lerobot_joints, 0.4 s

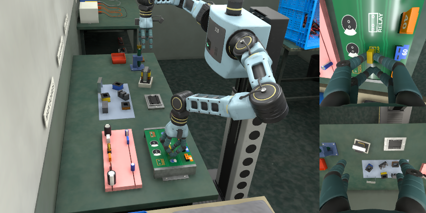R joints 116 85 -104 127 -81 98 133, 361 -322 277, 0 0 -100, 0 100 0, 112, tips 19 -66 131, 19 66 131, -19 66 131, -19 -66 131. L joints 48 80 -79 131 -123 68 -123, 346 287 62, 13 1 -99, -99 0 -13, 5, tips 19 6 129, 19 -15 132, -19 -4 130, -19 6 130. Torso joints 745. Base. Camera 596 1181 826, -18 -83 -52, -98 19 4
{"right_j1.pos": 116.2, "right_j2.pos": 84.7, "right_j3.pos": -104.0, "right_j4.pos": 127.3, "right_j5.pos": -80.6, "right_j6.pos": 98.2, "right_j7.pos": 133.0, "right_grip.pos": 100, "right_thumb_x.pos": 18.6, "right_thumb_y.pos": -65.9, "right_thumb_z.pos": 131.2, "right_index_x.pos": 18.6, "right_index_y.pos": 65.7, "right_index_z.pos": 131.2, "right_middle_x.pos": -18.6, "right_middle_y.pos": 65.7, "right_middle_z.pos": 131.2, "right_ring_x.pos": -18.6, "right_ring_y.pos": -65.7, "right_ring_z.pos": 131.2, "left_j1.pos": 47.8, "left_j2.pos": 80.5, "left_j3.pos": -79.2, "left_j4.pos": 130.8, "left_j5.pos": -122.8, "left_j6.pos": 67.7, "left_j7.pos": -123.4, "left_grip.pos": 5, "left_thumb_x.pos": 18.8, "left_thumb_y.pos": 6.4, "left_thumb_z.pos": 128.9, "left_index_x.pos": 18.6, "left_index_y.pos": -15.3, "left_index_z.pos": 131.8, "left_middle_x.pos": -18.6, "left_middle_y.pos": -3.8, "left_middle_z.pos": 130.3, "left_ring_x.pos": -18.6, "left_ring_y.pos": 6.0, "left_ring_z.pos": 130.4, "t1.pos": 745.0, "forward.pos": 0.0, "left.pos": 0.0, "turn_left.pos": 0.0}

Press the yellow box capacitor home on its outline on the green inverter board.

{"right_j1.pos": 116.2, "right_j2.pos": 84.7, "right_j3.pos": -104.0, "right_j4.pos": 127.3, "right_j5.pos": -80.6, "right_j6.pos": 98.2, "right_j7.pos": 133.0, "right_grip.pos": 100, "right_thumb_x.pos": 18.6, "right_thumb_y.pos": -65.8, "right_thumb_z.pos": 131.2, "right_index_x.pos": 18.6, "right_index_y.pos": 65.7, "right_index_z.pos": 131.2, "right_middle_x.pos": -18.6, "right_middle_y.pos": 65.7, "right_middle_z.pos": 131.2, "right_ring_x.pos": -18.6, "right_ring_y.pos": -65.7, "right_ring_z.pos": 131.2, "left_j1.pos": 48.2, "left_j2.pos": 80.8, "left_j3.pos": -78.8, "left_j4.pos": 131.4, "left_j5.pos": -122.2, "left_j6.pos": 68.6, "left_j7.pos": -123.6, "left_grip.pos": 0, "left_thumb_x.pos": 18.8, "left_thumb_y.pos": -10.4, "left_thumb_z.pos": 119.2, "left_index_x.pos": 18.6, "left_index_y.pos": 15.9, "left_index_z.pos": 114.7, "left_middle_x.pos": -18.6, "left_middle_y.pos": 22.5, "left_middle_z.pos": 111.8, "left_ring_x.pos": -18.6, "left_ring_y.pos": -20.8, "left_ring_z.pos": 112.6, "t1.pos": 745.3, "forward.pos": -0.2, "left.pos": 0.2, "turn_left.pos": 0.0}
